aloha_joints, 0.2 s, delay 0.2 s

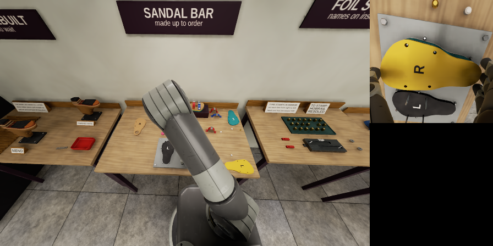R joints -49 41 -32 123 35 33 153, 465 142 879, -1 -3 -100, -100 -4 1, 152, tips 0 -110 164, 30 103 170, 0 108 167, -30 103 170. Torso joints 834. Base. Camera 18 155 1700, 65 -1 -76, -1 -100 0
[-0.852, 0.720, -0.560, 2.154, 0.612, 0.570, 2.663, 1.00, 0.000, -0.110, 0.164, 0.030, 0.103, 0.170, 0.000, 0.108, 0.167, -0.030, 0.103, 0.170, 0.834, 0.000, 0.000, 0.000]

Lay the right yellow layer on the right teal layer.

[-0.812, 0.761, -0.513, 2.145, 0.669, 0.523, 2.635, 1.00, 0.000, -0.105, 0.167, 0.030, 0.104, 0.169, 0.000, 0.100, 0.171, -0.030, 0.104, 0.169, 0.835, 0.000, 0.000, 0.000]
